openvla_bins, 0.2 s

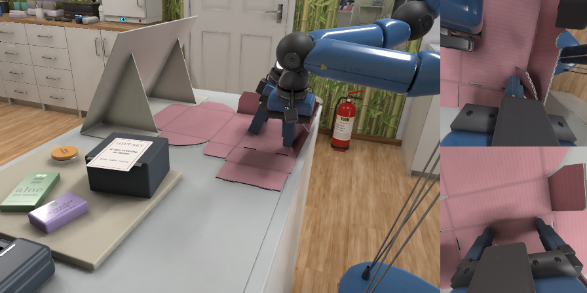R 109 -67 965, -35 78 52, 35 -41 84, 94. L 163 -16 834, 6 76 64, 94 18 -30, 0. Base. Camera 381, 3 -90 -44

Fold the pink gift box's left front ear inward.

128 128 128 128 128 128 255 142 126 133 128 128 128 0 128 128 128
